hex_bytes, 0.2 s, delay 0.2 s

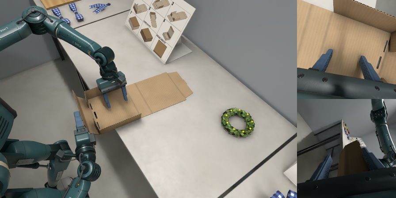R -270 708 419, -37 2 93, 16 -98 8, 78. L -131 734 537, 16 93 -33, -86 -3 -50, 70. Base. Camera 1616, 1 80 60, 100 -1 0

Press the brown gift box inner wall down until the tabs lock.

8008008008008008004B57FD81977582F76B6654E7800800800
